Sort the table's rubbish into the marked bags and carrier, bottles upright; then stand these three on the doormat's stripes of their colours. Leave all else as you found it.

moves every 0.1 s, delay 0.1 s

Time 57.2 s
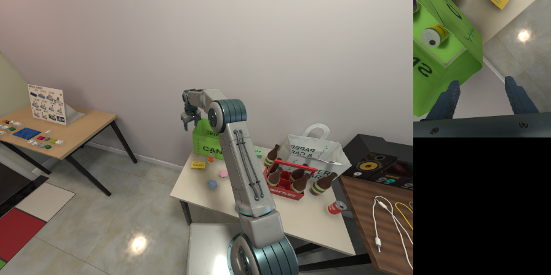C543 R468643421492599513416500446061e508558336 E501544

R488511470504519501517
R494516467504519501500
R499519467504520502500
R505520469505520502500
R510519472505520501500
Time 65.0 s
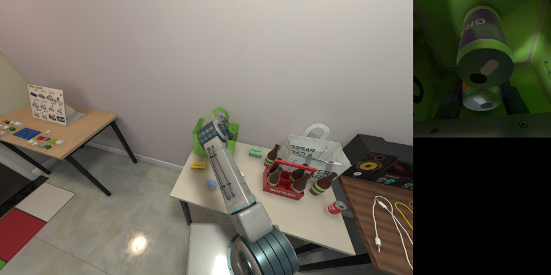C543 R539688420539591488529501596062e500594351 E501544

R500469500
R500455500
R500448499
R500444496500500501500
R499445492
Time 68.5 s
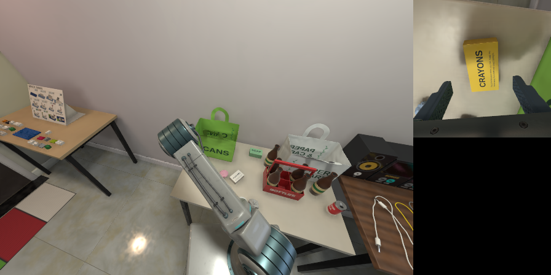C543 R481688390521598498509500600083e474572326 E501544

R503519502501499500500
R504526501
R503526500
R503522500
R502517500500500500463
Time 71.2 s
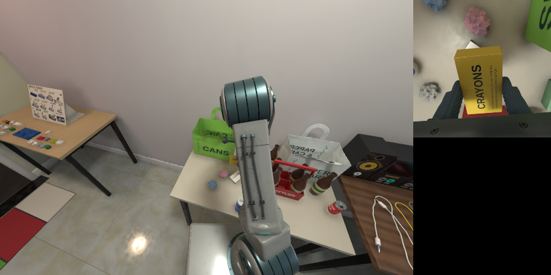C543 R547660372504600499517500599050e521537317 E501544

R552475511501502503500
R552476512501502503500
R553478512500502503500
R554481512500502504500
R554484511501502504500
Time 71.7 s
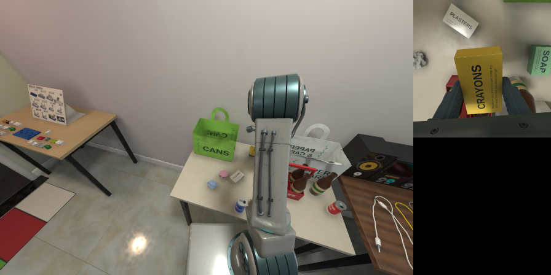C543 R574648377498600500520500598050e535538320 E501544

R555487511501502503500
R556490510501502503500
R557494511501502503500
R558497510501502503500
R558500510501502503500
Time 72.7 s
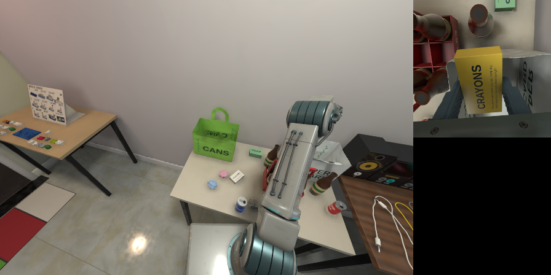C543 R630647387486599504527500596050e575566334 E501544

R528549504501501501500
R518555503501501501500
R509558502
R503559501
R500558500
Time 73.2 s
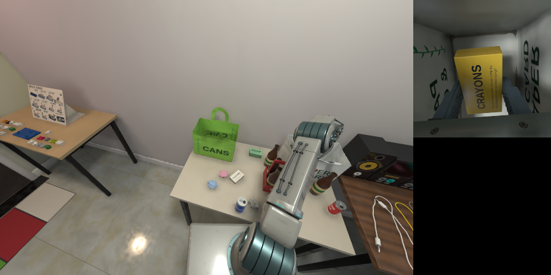C543 R642674389483598505529500596050e586586338 E501544

R499555500500500500500
R499544500e504529506
R499531500e503522505
R500516500e500511502
hold
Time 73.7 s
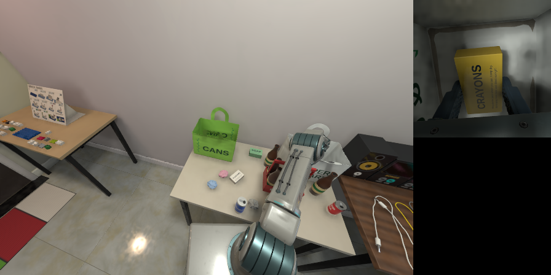C543 R641696389483598505529500596050e588599340 E501544

hold
R499499500
hold
R500500500500500500518
hold
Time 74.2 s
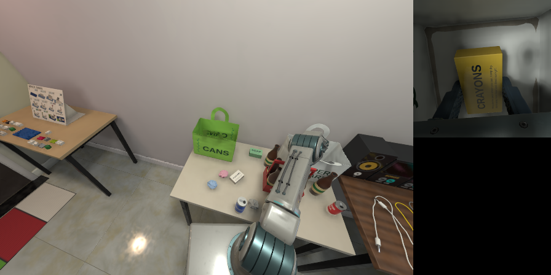C543 R642697389483598505529500596066e588599340 E501544

R500498500
R500485500500499500500
R501469500500497500500
R501453500500496500500
R500446499500496500500
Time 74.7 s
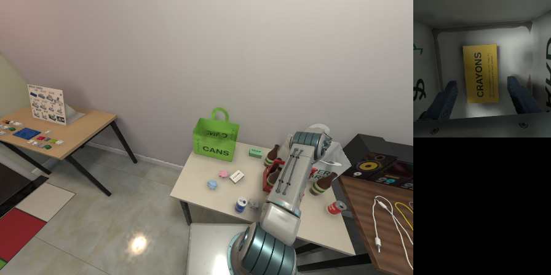C543 R642686389483598504526500597068e587592339 E501544

R497442500500494499500
R494444499500492499500
R489451499499488498500
R485460498499483497500
R480467499500480497500
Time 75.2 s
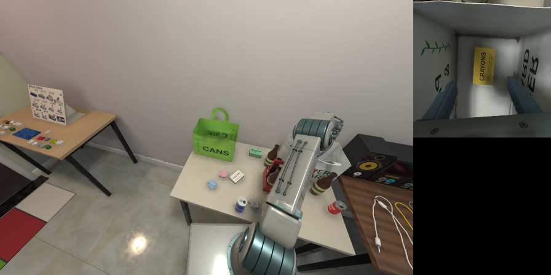C543 R638660388486599501508500600068e580575336 E501544

R478470499500480497500
R476473500500480497500
R473475502500480497490
R469479504501480497500
R467482505501480496500
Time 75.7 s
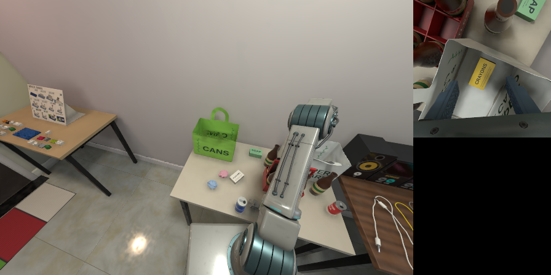C543 R625647389492600499473499596058e568560333 E501544

R467489505501480497500
R467495506501480497500
R467500507502481497500
R465501507502481497500
R470502505501484498500
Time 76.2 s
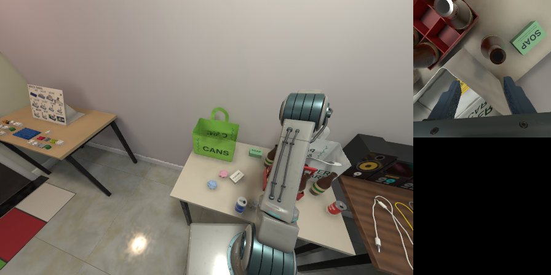C543 R608644392498600500441499581058e557551330 E501544

R477502504501487499500
R488501503
hold
R499500500500500500500
hold
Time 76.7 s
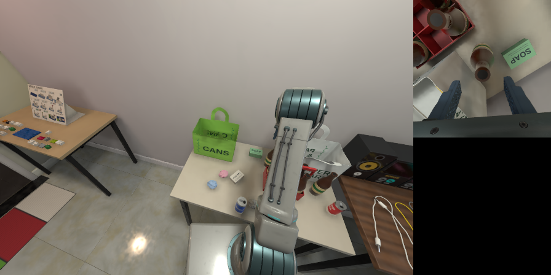C543 R601645393499600500432499574058e554549329 E501544

hold
R501513501
R502526503e501513512
R502535502499500500500
R501533501
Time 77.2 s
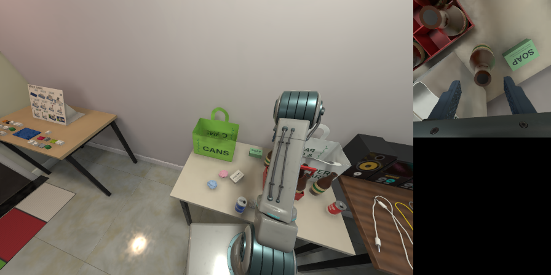C543 R602653394499600500432500574058e554553333 E501544

R501529500
R500523500500500500460
R499514500500500500460
R500506500501500500462
R500502500
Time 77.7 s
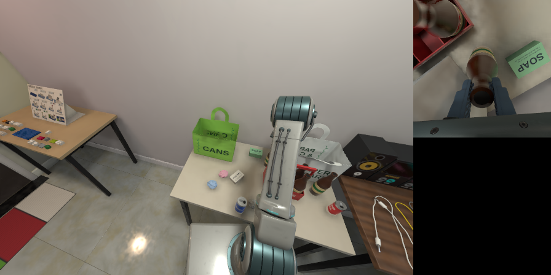C543 R602663394499600500432500574026e556557336 E501544

hold
hold
hold
hold
R500488500
R499472500500499500500
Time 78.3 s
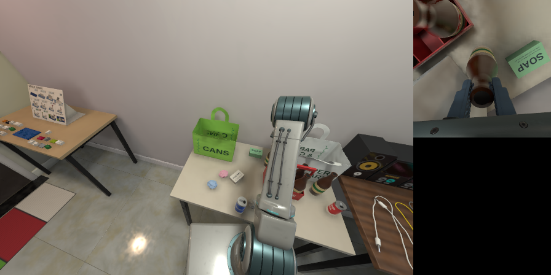C543 R602662394499600500432500574026e556557335 E501544

R497454499500498500500
R494446497500497500500
R492443497500495500500
R490444496499493501500
R488445495499492501500
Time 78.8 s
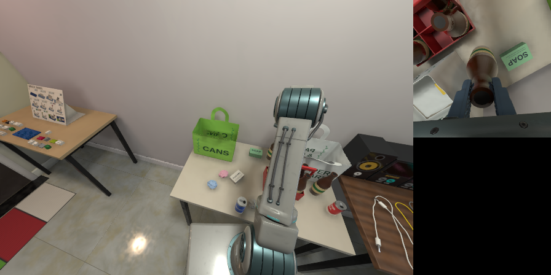C543 R599636393499600499427500568026e552546326 E501544

R487445494499492501500
R490445491499492500500
R496447487499491500500
R508454478500491501500
R519464468500492501500
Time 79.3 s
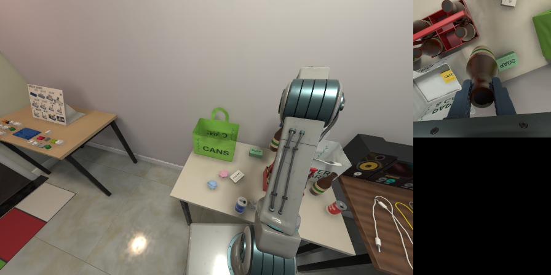C543 R596609386498600498418500557026e549537315 E501544

R528479461499492501500
R531495461499492500500
R526520469499491500500
R518539477499491500500
R509552486498491501500
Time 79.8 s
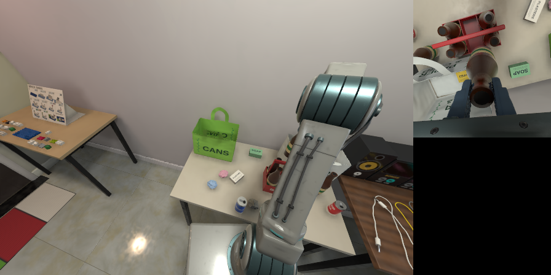C543 R608612370498600497410500544026e553533308 E501544

R505554491498492501500
R504553493499493500500
R503550493499493500500
R502540494500494500500
R502528496500496500500
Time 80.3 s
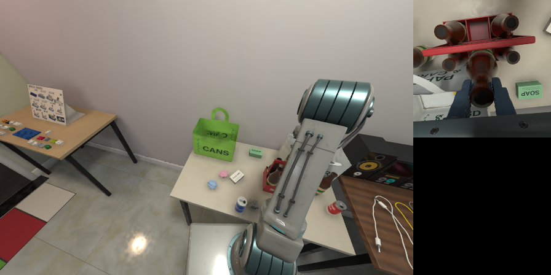C543 R611638366498600494405500531026e558538313 E501544

R501514498
hold
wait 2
R500499500
R500500500
R499503500
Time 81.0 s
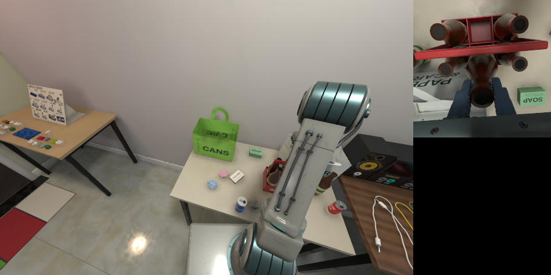C543 R611641366498600494405500530026e559539315 E501544

R499507499
R499511499
R500513499
R499517497502500500500
R499522495503500500500
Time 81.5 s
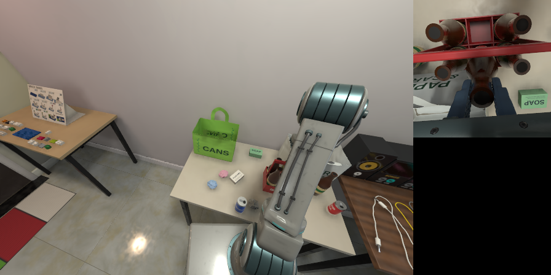C543 R611647365498600495405500530026e560540316 E501544

R499527494504500499500
R499529496503500499500
R499524498
R500517499
R500510499
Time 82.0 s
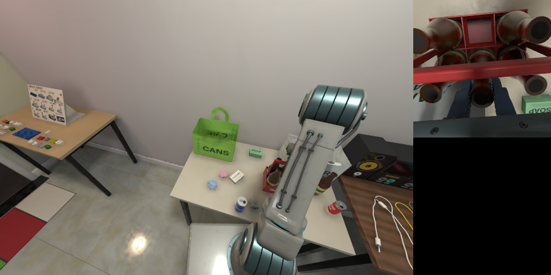C543 R610660363499600500405500530026e563543318 E501544

R500506499
R500502500
hold
hold
R500500500500500500518
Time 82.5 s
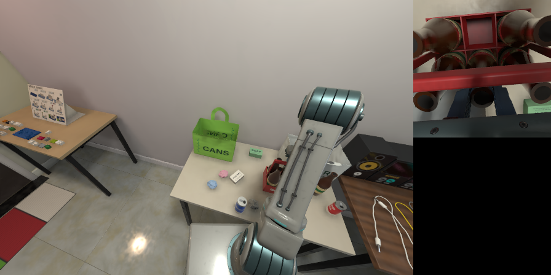C543 R610662363499600499405499530026e563544319 E501544

R500496500
R500484500
R500470499
R497456496499501500500
R493450492498501501500
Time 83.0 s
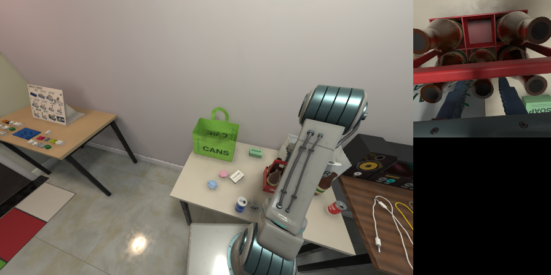C543 R610654363499600499405499530044e560539315 E501544

R484454481496502501500
R475465468494504502500
R466480460493505503500
R462493458493505503500
R459503459492504503500
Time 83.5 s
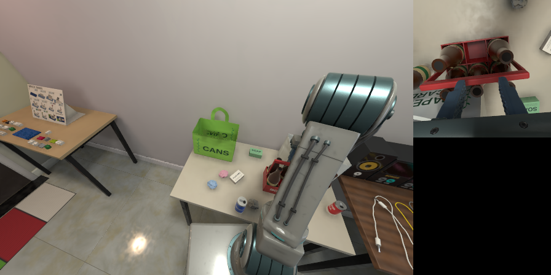C543 R599636350496600491407499536044e550529300 E501544

R456510463492504503500
R453517469492505503500
R452522475493505503535
R451525480493505504500
R451527483493504504500
